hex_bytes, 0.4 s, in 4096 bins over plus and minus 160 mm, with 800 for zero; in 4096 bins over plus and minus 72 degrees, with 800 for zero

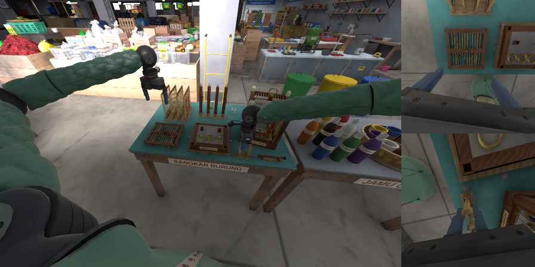R 233 555 511, 1 100 0, 14 0 99, 22. L -238 353 662, 0 100 0, 93 0 -35, 110. Base. Head 21 42. Camera 1384, 0 67 74, 100 0 0

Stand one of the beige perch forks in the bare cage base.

93E8C55B5800800800FFE7FB8047FB800800800000800800800800800
